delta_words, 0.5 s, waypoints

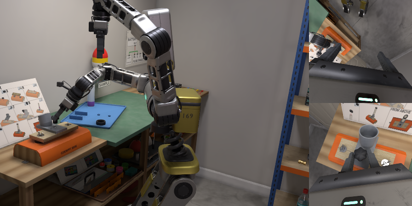R -429 530 1496, -61 79 -2, -3 0 100, 38. L -192 182 1270, 0 100 0, 10 0 -100, 110. Base. Camera 696, 2 28 96, 100 -7 0

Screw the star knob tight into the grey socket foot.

R left 3 down 8 away 1 tipaway 0 close 10 L right 0 B500500500
